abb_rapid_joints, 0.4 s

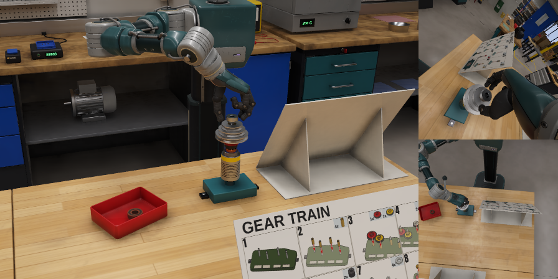R joints 95 44 -89 88 123 -72 -55, 540 -80 1094, 1 0 -100, -11 99 0, 45, tips 15 16 124, 24 76 125, 6 77 125, -10 41 66, -22 39 60. Torso joints 735. Base. Camera 1736 -421 1583, -89 21 -41, 22 97 1
MoveAbsJ [95.4,43.8,-88.7,87.8,122.8,-72.4,-55.3], vmax, fine, tool0;
g_MoveTo 45.2;
Set_thumb [15.2,16.4,124.3];
Set_index [24.1,76.4,125.3];
Set_middle [6.4,76.7,125.3];
Set_ring [-10.1,40.6,65.6];
Set_little [-21.7,38.8,59.9];
Set_torso [735.5];
Set_base [0.0,0.0,0.0];

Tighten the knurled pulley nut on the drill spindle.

MoveAbsJ [94.5,27.2,-88.0,66.2,127.6,-105.3,-102.3], vmax, fine, tool0;
g_MoveTo 44.7;
Set_thumb [15.1,15.9,124.3];
Set_middle [6.7,76.2,125.4];
Set_ring [-10.1,40.6,65.2];
Set_little [-21.4,38.8,59.9];
Set_base [0.0,0.1,0.0];
